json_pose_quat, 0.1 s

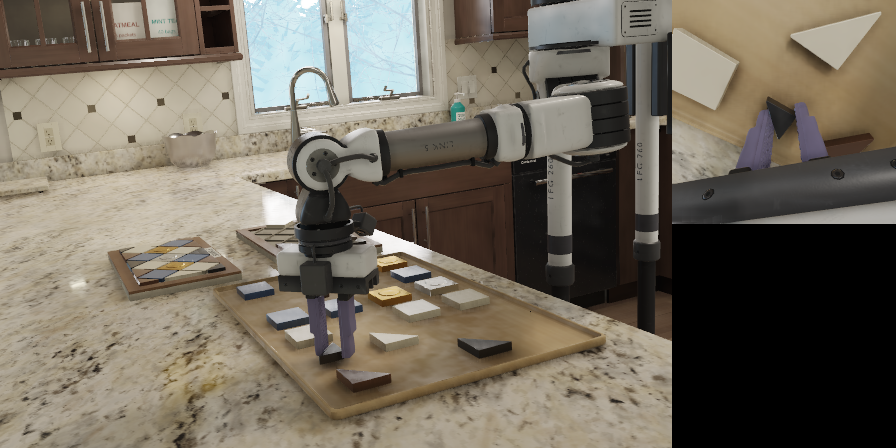R 837 193 24, 0 0 -100, -64 77 0, 23. Base. Camera 1201 925 348, -45 -87 -21, -88 48 -9
{"arm": {"position": [0.837, 0.193, 0.024], "rotation": [0.002, -0.340, 0.940, 0.002], "gripper": 0.023}, "base": [0.000, 0.000, 0.000]}

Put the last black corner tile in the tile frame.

{"arm": {"position": [0.836, 0.186, 0.042], "rotation": [0.002, -0.373, 0.928, 0.002], "gripper": 0.018}}
